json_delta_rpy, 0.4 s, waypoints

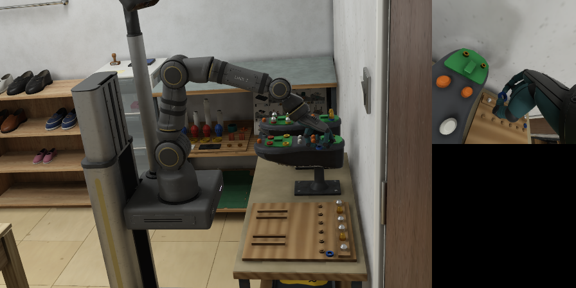R 522 -45 175, 1 0 -100, 96 -30 1, 7, tips 15 25 90, 15 52 92, 6 37 55. Base. Camera 515 -1448 790, -20 90 -38, 98 17 -11

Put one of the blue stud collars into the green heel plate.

{"arm": {"position": {"x": 38.1, "y": 81.9, "z": 22.3}, "rotation": {"roll": -0.2, "pitch": -0.8, "yaw": -30.1}, "grip": 0.05, "thumb": {"thumb_x": 0.0, "thumb_y": 1.9, "thumb_z": -1.2}, "index": {"index_x": 0.5, "index_y": -3.9, "index_z": -1.5}, "middle": {"middle_x": 0.0, "middle_y": 0.0, "middle_z": -0.1}}, "base": {"forward": 0.0, "left": 0.1, "turn_left": 0.0}}
